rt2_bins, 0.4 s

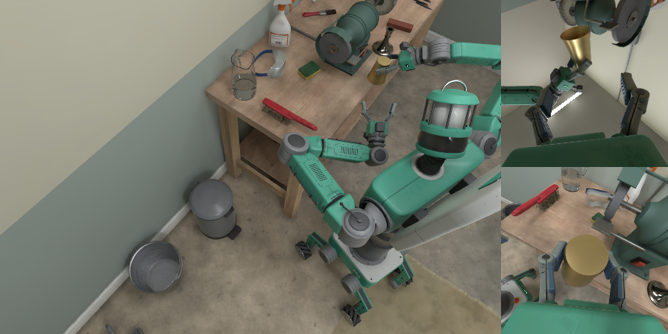R 490 -249 1108, 64 51 -57, 62 -79 -1, 57. L 370 -149 1058, 72 -59 36, 64 77 0, 102. Base. Camera -115 755 2176, 41 -25 -88, -54 -84 -2

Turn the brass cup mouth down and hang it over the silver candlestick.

0 128 128 128 128 128 128 150 128 128 128 128 128 128 32 125 98 127
